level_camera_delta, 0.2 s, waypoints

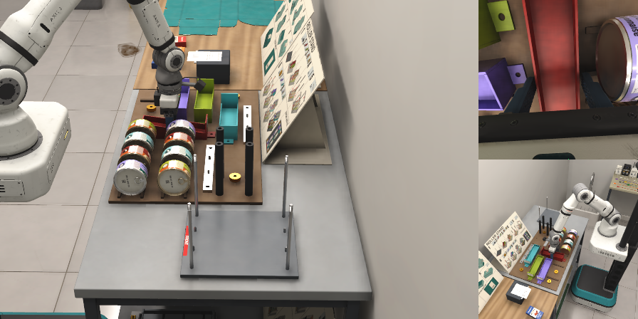R -188 1011 1752, -1 100 1, -3 1 -100, 64. Base. Camera 1044, 0 54 84, 100 -1 0

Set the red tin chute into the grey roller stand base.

R501499500500500500484
